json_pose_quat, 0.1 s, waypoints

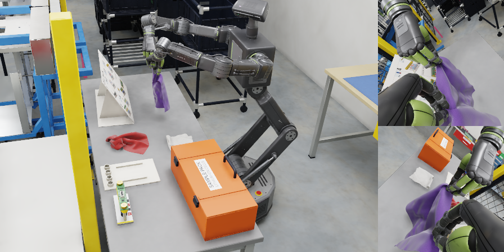R 564 -58 275, 1 -1 -100, 10 99 -1, 0, tips 17 47 121, 23 54 124, 7 53 124, -10 43 56, -22 42 51. L 564 87 278, 0 -1 -100, -22 98 0, 0, tips 15 -45 123, 23 -56 125, 6 -55 125, -10 -43 56, -22 -42 51. Base. Camera 930 2026 1257, -23 -80 -55, -97 25 3
{"right": {"position": [0.564, -0.058, 0.275], "rotation": [0.006, 0.052, 0.999, -0.004], "gripper": 0.000, "thumb": [0.017, 0.047, 0.121], "index": [0.023, 0.054, 0.124], "middle": [0.007, 0.053, 0.124], "ring": [-0.010, 0.043, 0.056], "little": [-0.022, 0.042, 0.051]}, "left": {"position": [0.564, 0.087, 0.278], "rotation": [0.002, 0.109, -0.994, 0.002], "gripper": 0.000, "thumb": [0.015, -0.045, 0.123], "index": [0.023, -0.056, 0.125], "middle": [0.006, -0.055, 0.125], "ring": [-0.010, -0.043, 0.056], "little": [-0.022, -0.042, 0.051]}, "base": [0.000, 0.000, 0.000]}

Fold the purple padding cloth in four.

{"right": {"position": [0.544, -0.058, 0.275], "rotation": [0.004, 0.049, 0.999, -0.003], "thumb": [0.018, 0.059, 0.116], "index": [0.021, 0.045, 0.121], "middle": [0.006, 0.046, 0.120], "ring": [-0.011, 0.044, 0.055], "little": [-0.021, 0.041, 0.051]}, "left": {"position": [0.544, 0.087, 0.279], "rotation": [-0.001, 0.107, -0.994, 0.006], "thumb": [0.018, -0.060, 0.115], "index": [0.022, -0.047, 0.121], "middle": [0.006, -0.046, 0.120], "little": [-0.021, -0.041, 0.051]}, "base": [0.020, 0.000, 0.000]}
